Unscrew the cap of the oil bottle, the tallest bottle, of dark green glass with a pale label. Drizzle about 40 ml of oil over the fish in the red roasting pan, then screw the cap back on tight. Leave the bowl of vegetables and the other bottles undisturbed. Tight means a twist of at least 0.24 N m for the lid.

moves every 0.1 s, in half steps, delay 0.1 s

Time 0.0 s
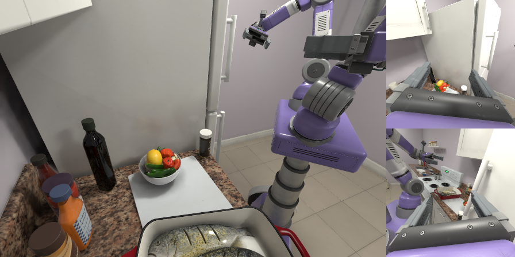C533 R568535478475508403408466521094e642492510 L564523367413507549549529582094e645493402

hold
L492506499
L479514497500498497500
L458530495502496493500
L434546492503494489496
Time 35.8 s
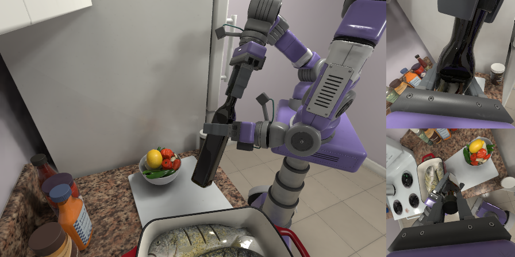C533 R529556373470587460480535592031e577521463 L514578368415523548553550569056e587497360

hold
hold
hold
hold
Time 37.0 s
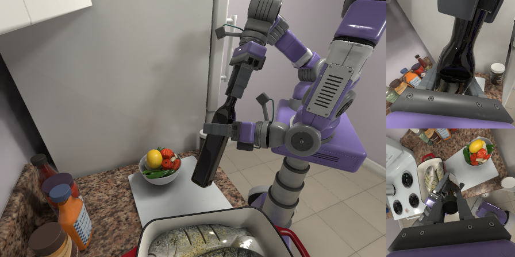C533 R529556373470587460480535592031e577521463 L514578368415523548553550569056e587497360

R499508499
R496516496
R495514494
R499506496497506497500
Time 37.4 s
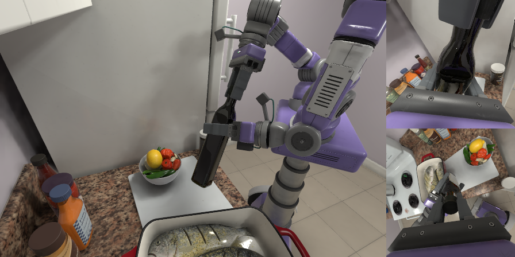C533 R528557373470587460480535592031e576522462 L514578368415523548552550569056e587497360

R500504500487540482500
R501502501475576466500e504496499
R500500500470592457500
R500500500469594456500
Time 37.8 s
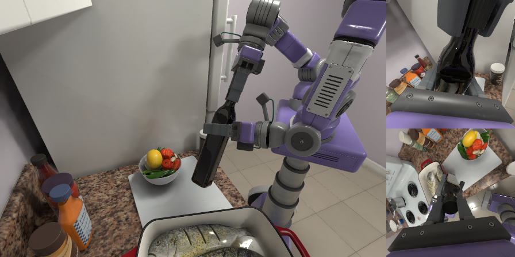C533 R528558372470587460512545589031e577522462 L514578368415523548553550569056e587497360

R500500500470594457500
R503500500470594457500e509490498
R501502501469596456500
R500502500469596456500
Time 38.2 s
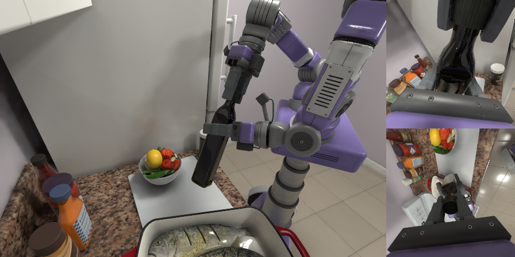C533 R528558372470587460578546542031e579520461 L514578368415522548553550569056e587497360

R500500500470594457500
R501500501470594457500e510490496
R501500501469596456500
R501502501469596456500
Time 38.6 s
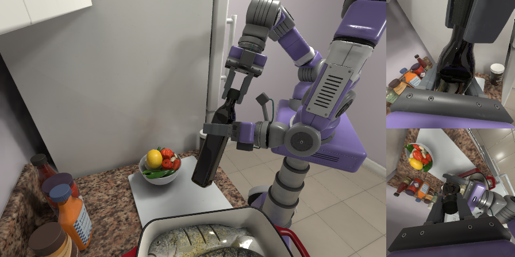C533 R528558372470587460593518468031e581517460 L514578368416523548553549569056e587497360

R500500500470594457500 L500496500497500503500
R500500500470594457500
R501502501469594456500e507492496 L503498500
R501502501469596456500
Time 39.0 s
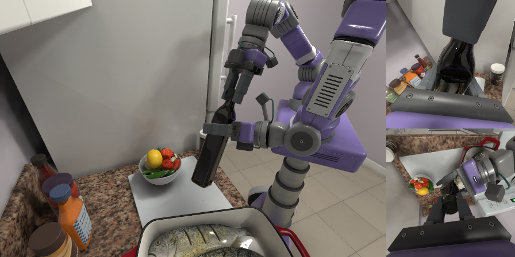C533 R527559372470587460547477415031e584514459 L514578368415523548553549569056e587497360

R501502501469596456500
R500500500470594457500
R500500500470594457500 L501496499
R500500500469594456500
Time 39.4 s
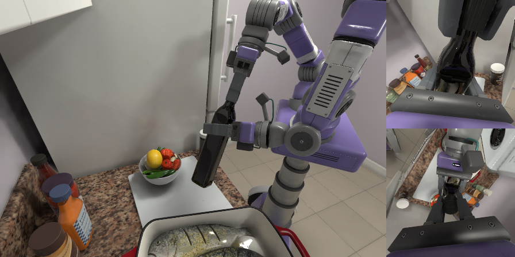C533 R527559372470587460470452417031e586511457 L514579368415523548553550569056e587497360

R501500501469596456500e512494492
R501500501473588460500
R501502501483554475500
R500500500495520491500
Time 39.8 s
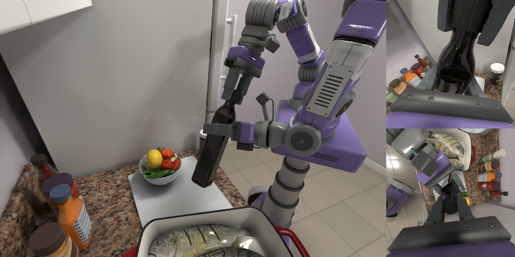C533 R527559372470587461414458472031e589509455 L514578368416523549553550569056e587497361

R500500500500506497500
hold
hold
hold
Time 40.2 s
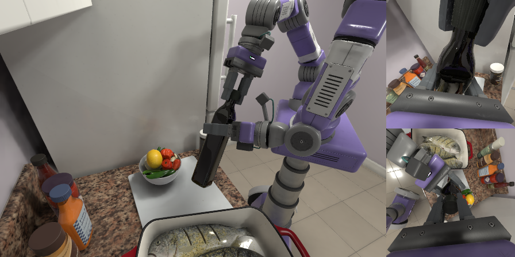C533 R527559372470587461410460480031e590509455 L514578368416523549554549568056e587497360

hold
hold
hold
R501500501498508494500
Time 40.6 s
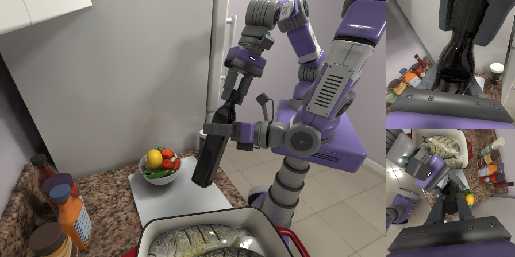C533 R527559372470587461410460480031e590509455 L514578368416523549553549569056e587497360

R501500501496514493500
R501500501498512494500
R501500501 L500496500498496504500
R501500501500504497500
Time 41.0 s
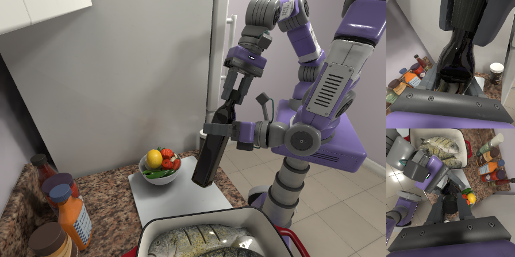C533 R527559372470587461408462486031e590509455 L514578368416523549554550568056e587497361

R501500501500504497500
hold
L501498499
hold
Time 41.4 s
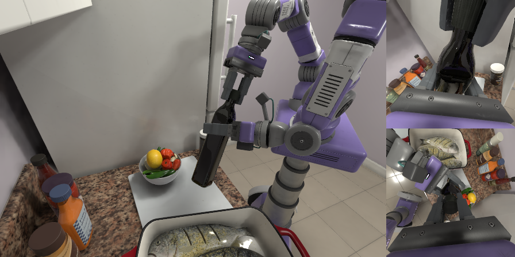C533 R527559372470587461408462488031e590509455 L514578368416523548553550569056e587497361

L501496499497496505500
R501502501
hold
hold
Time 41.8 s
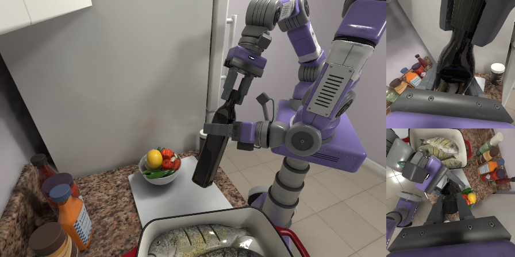C533 R527559372470587460408462487031e590509455 L514578368415523548552550569056e588497361

hold
L500496500
R501502501500500500527
hold
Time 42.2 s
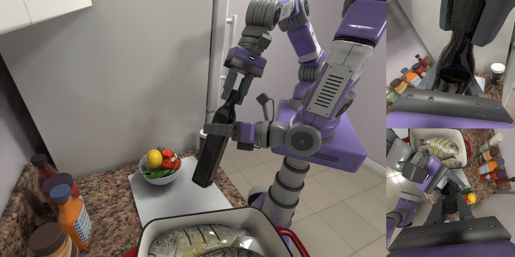C533 R527559372470587460408462488031e590509455 L514578368415523548552550569056e587497361

hold
hold
R501500499 L501498499499500501500
hold
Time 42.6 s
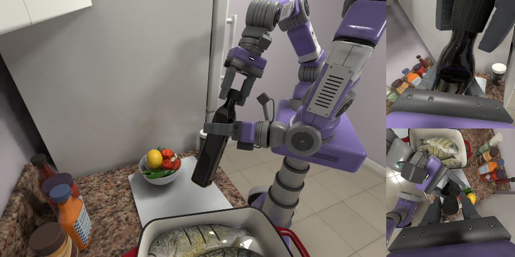C533 R528559372469586460408462487053e590508456 L514578368414522547551551569056e587497361

R501496501 L500498500500502500500
R506478510
R516454521 L501498501499500499500
R522440528
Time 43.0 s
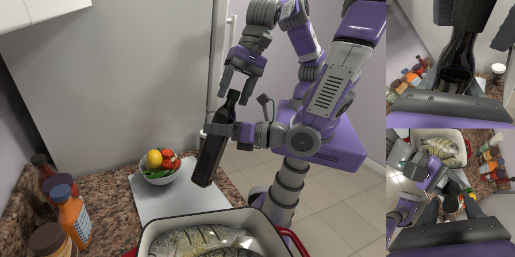C533 R528556373470587460408462488058e592506457 L514578368415522548552550569056e587497361

R524438530
R514460519
hold
hold
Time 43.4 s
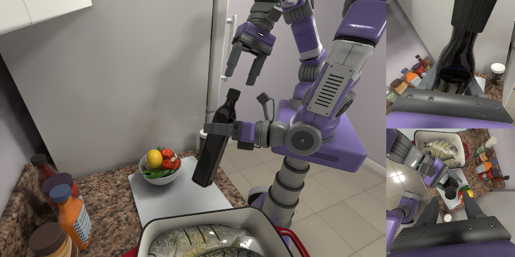C533 R532546378469587460408462488058e595503461 L514578368415523547552550569056e588497361

hold
hold
R513494515500504500500 L493492495500500500500
R525490531500510500504 L482486492504498499500
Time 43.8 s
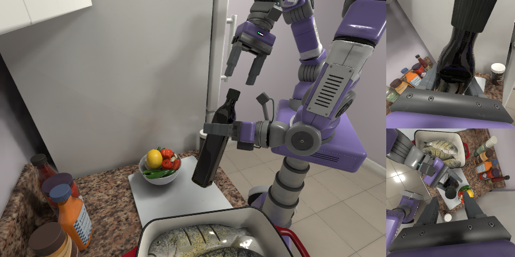C533 R532546378470587460408462487058e595503460 L514578368415523548552550569056e588497361

R539484553500514500500 L467476487506492498500
R551478570500518500506e554458561 L450468477509488498500
R558476577500520500500 L434458471513486497500
R559478576501522499505 L421454468516482494500
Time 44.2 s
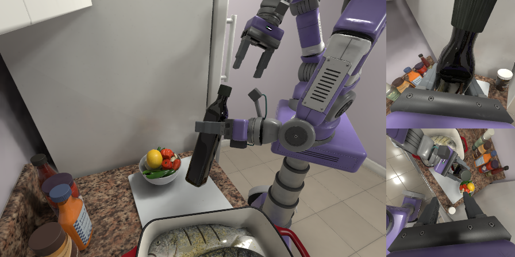C533 R540542389466587464408462497062e605495470 L506574364413522545550545574056e588496362

R558478574500522497500 L410456473516480494500
R557478573500520497500 L405460483516480494500
R547480565501518499500 L400466495517482493500
R539484553500514500500 L399474507516482494500
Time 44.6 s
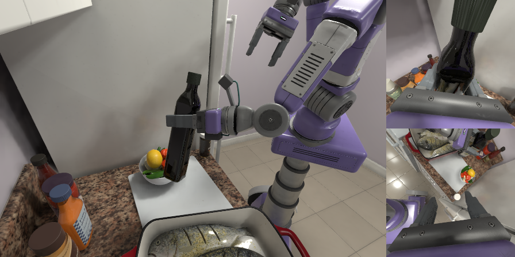C533 R553537405461587469408463512067e622488483 L487565359409522535541532585056e585497363

R528490534500510500500 L397482514516482494500
R517494519501506499503 L398486521516482494500
R508498509 L399488525516482494500
L401492527516484494500
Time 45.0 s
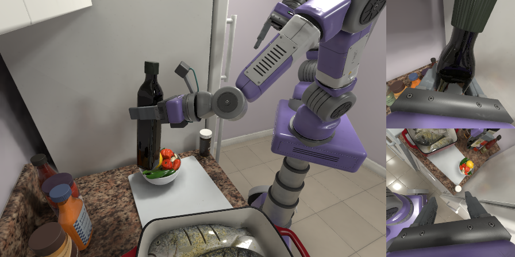C533 R560535413458587473409463520067e631487488 L464561362406522526531518593056e575501363

L401496527513484494500
L401504527513484494500
L409524524512486495500
L417548521510490496500
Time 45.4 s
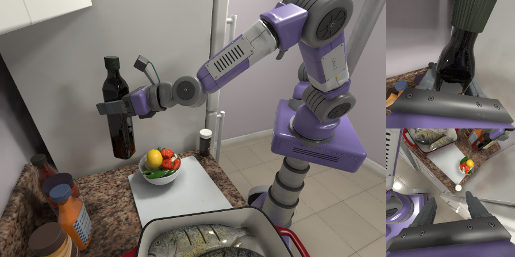C533 R560535414459587473409463520070e631487488 L442561368405525518520506598056e562509366

L433570514506494498500
L448584511501496499500
L460592506
L466596504
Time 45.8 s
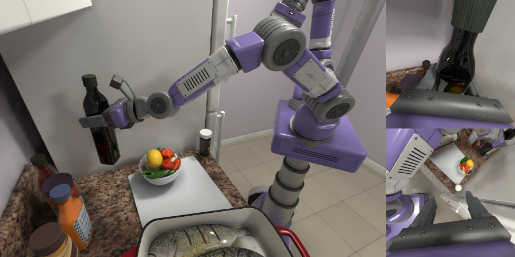C533 R560535414459587473409463520070e631487488 L426576372404526514515501599056e547523370

L470594502
L476584503
L486564502500500500500
L494542500
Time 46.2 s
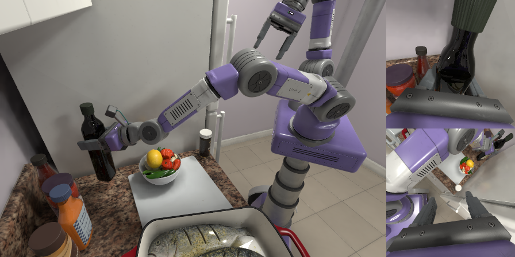C533 R560535414459587473409463520070e631487488 L418596373404526514514501599056e537540372

L499530499
L500526500
L501520499
L501510499
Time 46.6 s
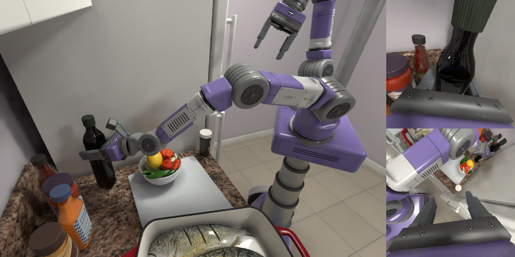C533 R560535414459587473409463520070e631487488 L417605373404525514514501599056e535548373

hold
hold
L501500501500500497500
hold
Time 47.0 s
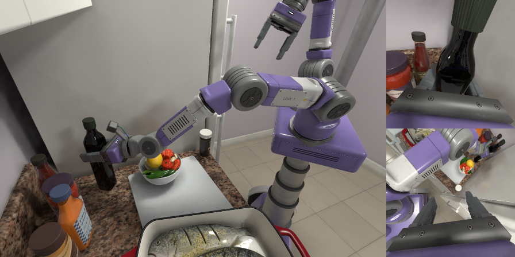C533 R560535414459587473409463520070e631487488 L417606373404525514514501599056e535549373

hold
L503500500500500500500
hold
hold
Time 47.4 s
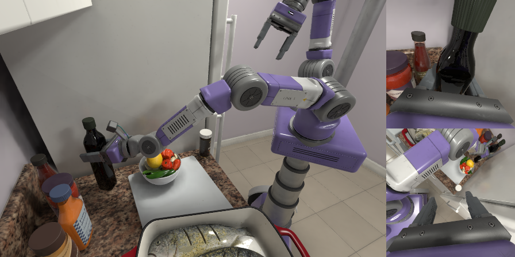C533 R560535414459587473409463520070e631487488 L417606373404526514514501599056e535549373

L500500500
hold
hold
hold
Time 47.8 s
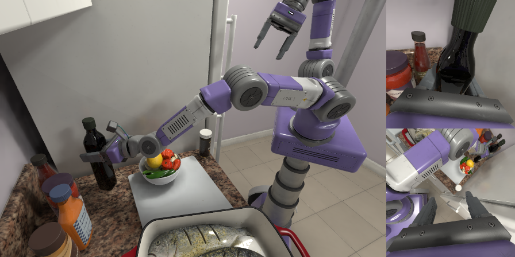C533 R560535414459587473409463520070e631487488 L417606373404526514514501599056e535549373

hold
hold
hold
hold
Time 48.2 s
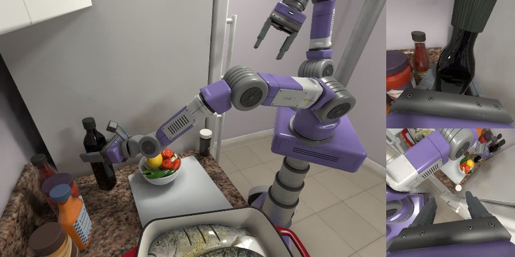C533 R560535414459587473409463520070e631487488 L417606373404526514514500599056e535549373

hold
hold
hold
hold
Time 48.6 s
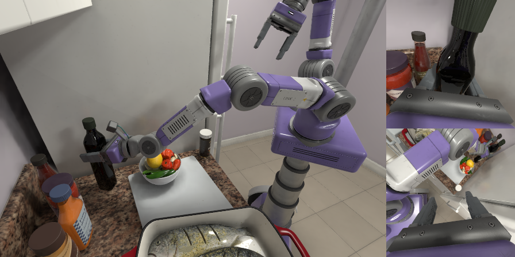C533 R560535414459587473409463520070e631487488 L417606373404526514514500599056e535549373

hold
hold
hold
hold
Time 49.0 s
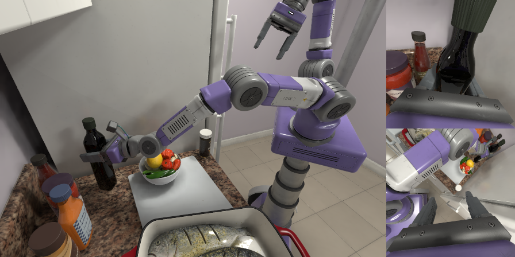C533 R560535414459587473409463520070e631487488 L417606373404526514514500599056e535549373

hold
hold
hold
hold
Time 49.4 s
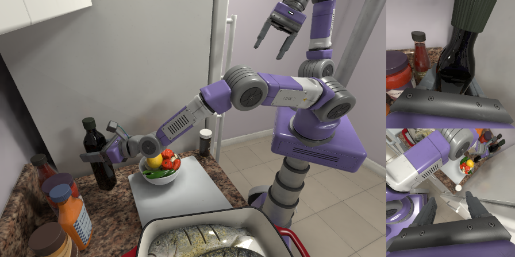C533 R560535414459587473409463520070e631487488 L417606373404526514514500599056e535549373

hold
hold
hold
hold
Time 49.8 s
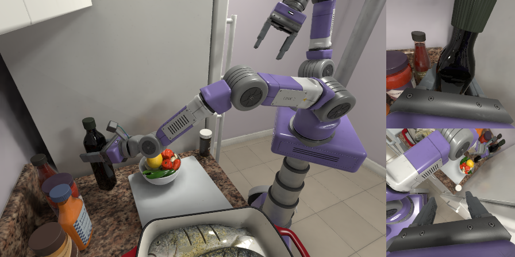C533 R560535414459587473409463520070e631487488 L417606373404526514514500599056e535549373

hold
hold
hold
L500502500501500499522
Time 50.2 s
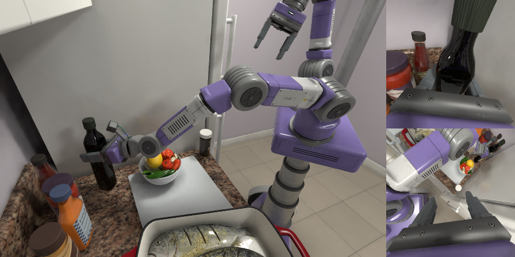C533 R560535414459587473409463520070e631487488 L417606373404526514514500599056e535549373

hold
hold
hold
hold
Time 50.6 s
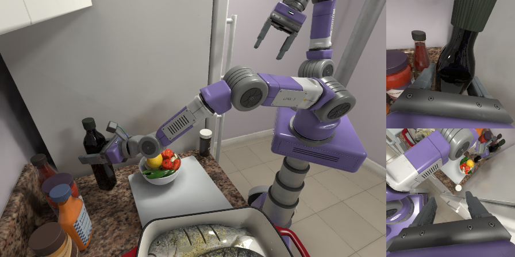C533 R560535414459587473409463520070e631487488 L417606373404526514514500599078e535549372

hold
L507498499
L521494497
L543488494
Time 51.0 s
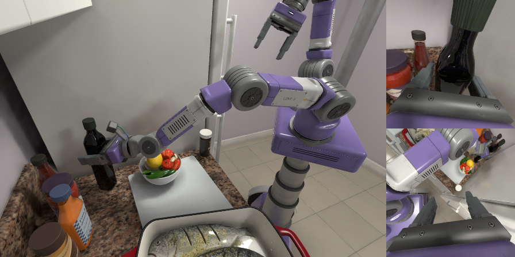C533 R560535414459587473409463520070e631487488 L418606373404526514514500599078e535548372

L567480491
L586472488499500499500
L593466487499502496500
L593458487498504491500
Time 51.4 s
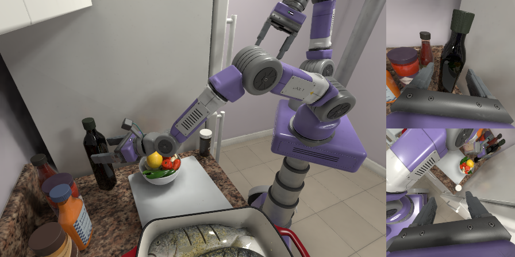C533 R560535414459587473409463520070e631487488 L432602371405527513514500599078e541534370

L590452484498504489500
L587448484498504486500
L586446485498504483500
L586444485498506483500
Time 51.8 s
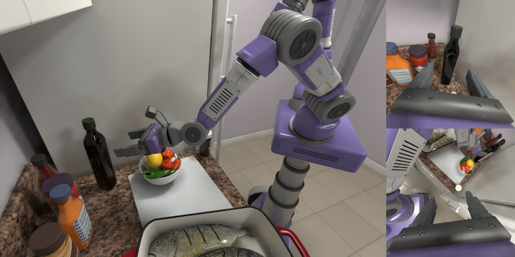C533 R560535414459587473409463520070e631487488 L452592367407534515516501599078e555515366

L586444485497506484500
L580450485498504486500
L569456487498504486500
L553466490498504489500
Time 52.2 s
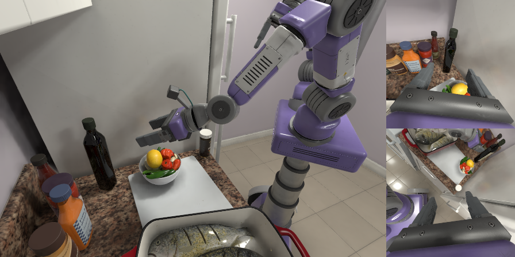C533 R560535414459587473409463520070e631487488 L470580364412545517519500598078e574501365

L534478494499502493500
L517490495
L506498498
L501500499
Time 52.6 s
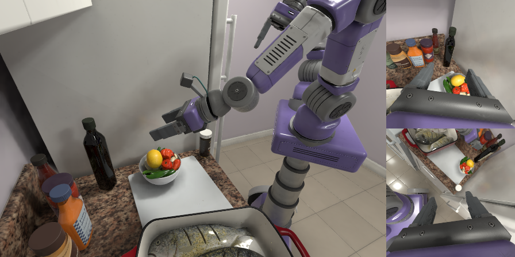C533 R560535414459587473409463520070e631487488 L479574362415550518521500598078e583496366

hold
hold
hold
hold
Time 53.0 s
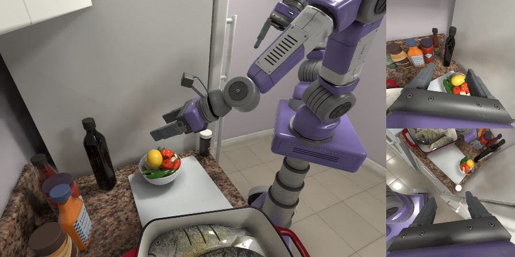C533 R560535414459587473409463520070e631487488 L479574362415550518521500598078e584496366

hold
hold
hold
hold
